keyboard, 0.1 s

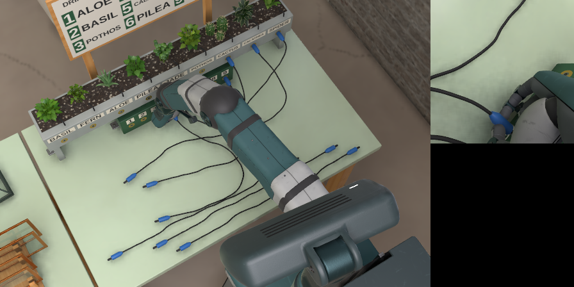R -140 1659 862, 36 78 52, -76 56 -32, 3, tips 19 34 106, 19 57 108, 7 46 62. Base. Camera 1684, -1 91 42, 100 1 0

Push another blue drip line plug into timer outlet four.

> x3
